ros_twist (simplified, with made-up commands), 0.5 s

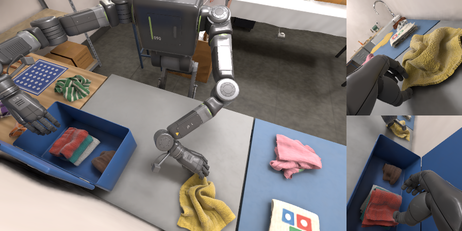R 604 -291 1012, -3 -8 -100, 40 91 -9, 53, tips 15 12 124, 21 80 126, 4 80 125, -12 81 121, -27 83 110. L 600 272 801, 7 31 -95, -22 -92 -32, 24, tips 15 -29 123, 21 -67 125, 4 -69 125, -12 -68 122, -28 -70 110. Base. Camera 786 221 1514, -53 -14 -84, -25 97 0

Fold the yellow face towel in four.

right_twist: {linear: {x: 0.000, y: 0.000, z: 0.000}, angular: {x: 0.00, y: 0.00, z: 0.00}}
right_gripper: {position: 0.053}
right_thumb: {thumb_x: 0.000, thumb_y: 0.000, thumb_z: 0.000}
right_index: {index_x: 0.000, index_y: 0.000, index_z: 0.000}
right_middle: {middle_x: 0.000, middle_y: 0.000, middle_z: 0.000}
right_ring: {ring_x: 0.000, ring_y: 0.000, ring_z: 0.000}
right_little: {little_x: 0.000, little_y: 0.000, little_z: 0.000}
left_twist: {linear: {x: 0.002, y: 0.008, z: -0.002}, angular: {x: 0.17, y: -0.04, z: 0.00}}
left_gripper: {position: 0.001}
left_thumb: {thumb_x: 0.002, thumb_y: -0.039, thumb_z: -0.013}
left_index: {index_x: -0.001, index_y: 0.018, index_z: -0.005}
left_middle: {middle_x: 0.000, middle_y: 0.007, middle_z: -0.004}
left_ring: {ring_x: 0.000, ring_y: 0.007, ring_z: 0.000}
left_little: {little_x: 0.000, little_y: 0.006, little_z: 0.000}
cmd_vel: {linear: {x: 0.000, y: 0.000}, angular: {z: 0.000}}
